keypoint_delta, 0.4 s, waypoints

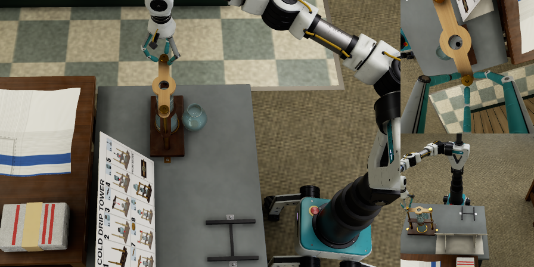R -81 1301 910, 0 100 0, -70 0 71, 36, tips 0 -25 199, 22 12 199, -21 12 199. Camera 1614, 3 90 44, 100 -3 0

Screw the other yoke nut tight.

R499501500491499532512499467t500511500i490495499m509495499
